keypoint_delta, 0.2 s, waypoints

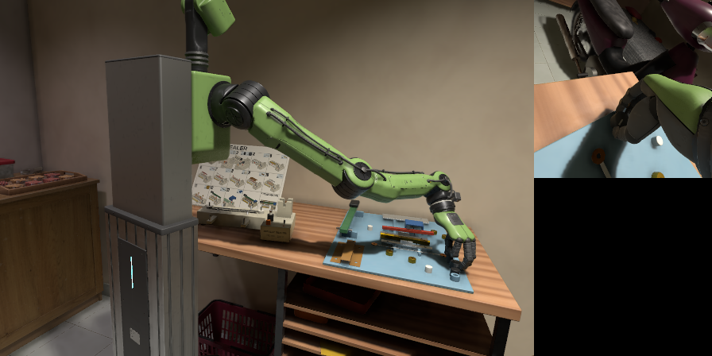R 540 388 852, 0 100 0, 22 0 -97, 24, tips 15 27 124, 24 66 125, 6 66 125, -10 40 61. Base. Camera 1235, 1 20 98, 100 -4 0

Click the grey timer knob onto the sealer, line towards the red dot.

R500499500504500485497500514t501507499i499496499m500496499r500500497 B500500500
